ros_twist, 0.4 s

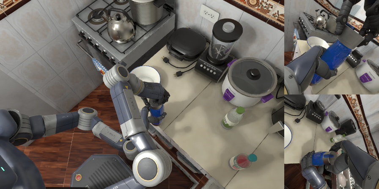R 552 -77 259, -13 -24 -96, 88 -47 0, 46, tips 15 15 124, 24 76 125, 7 76 125, -10 43 56, -22 42 51. L 575 -84 141, 90 -27 -35, -30 -96 -3, 34, tips 15 -21 123, 21 -71 124, 3 -69 124, -12 -75 120, -28 -80 109. Camera 344 -324 1024, 23 37 -90, 71 -69 -10

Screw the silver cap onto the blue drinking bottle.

right_twist: {linear: {x: -0.002, y: 0.005, z: 0.022}, angular: {x: 0.00, y: -0.02, z: 1.12}}
right_gripper: {position: 0.031}
right_thumb: {thumb_x: 0.000, thumb_y: 0.005, thumb_z: 0.000}
right_index: {index_x: 0.000, index_y: 0.000, index_z: 0.000}
right_middle: {middle_x: -0.002, middle_y: -0.002, middle_z: 0.000}
right_ring: {ring_x: 0.000, ring_y: 0.000, ring_z: 0.000}
right_little: {little_x: 0.000, little_y: 0.000, little_z: 0.000}
left_twist: {linear: {x: -0.006, y: -0.018, z: -0.002}, angular: {x: 0.00, y: 0.00, z: -0.80}}
left_gripper: {position: 0.019}
left_thumb: {thumb_x: 0.000, thumb_y: 0.000, thumb_z: 0.000}
left_index: {index_x: 0.000, index_y: 0.000, index_z: 0.000}
left_middle: {middle_x: 0.002, middle_y: 0.001, middle_z: -0.001}
left_ring: {ring_x: -0.004, ring_y: -0.002, ring_z: 0.000}
left_little: {little_x: 0.000, little_y: 0.000, little_z: 0.000}
